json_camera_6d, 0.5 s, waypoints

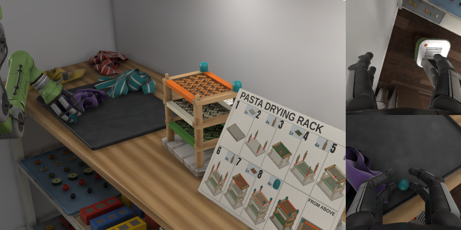R -347 -3 1942, 66 67 34, 6 40 -91, 23, tips 18 -20 146, 18 19 146, -18 20 147, -18 -19 147. L -908 -60 2052, 5 91 41, 81 20 -55, 126, tips 18 74 147, 18 -74 147, -18 -74 147, -18 74 147. Base. Camera 803, -5 -91 -41
{"right": {"position": [-0.347, -0.003, 1.942], "rotation": [0.753, -0.620, -0.222, 0.060, 0.401, -0.914], "gripper": 0.023, "thumb": [0.018, -0.020, 0.146], "index": [0.018, 0.019, 0.146], "middle": [-0.018, 0.020, 0.147], "ring": [-0.018, -0.019, 0.147]}, "left": {"position": [-0.908, -0.060, 2.052], "rotation": [0.582, -0.357, 0.730, 0.811, 0.199, -0.550], "gripper": 0.126, "thumb": [0.018, 0.074, 0.147], "index": [0.018, -0.074, 0.147], "middle": [-0.018, -0.074, 0.147], "ring": [-0.018, 0.074, 0.147]}, "base": [0.000, 0.000, 0.000]}

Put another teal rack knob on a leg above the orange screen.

{"right": {"position": [-0.347, -0.003, 1.942], "rotation": [0.754, -0.619, -0.222, 0.060, 0.401, -0.914], "gripper": 0.006, "thumb": [0.018, -0.012, 0.146], "index": [0.018, 0.010, 0.146], "middle": [-0.018, 0.019, 0.147], "ring": [-0.018, -0.019, 0.146]}, "left": {"position": [-0.908, -0.060, 2.052], "rotation": [0.582, -0.358, 0.730, 0.811, 0.199, -0.550], "gripper": 0.126, "thumb": [0.018, 0.074, 0.147], "index": [0.018, -0.074, 0.147], "middle": [-0.018, -0.074, 0.147], "ring": [-0.018, 0.074, 0.147]}, "base": [0.000, 0.000, 0.000]}
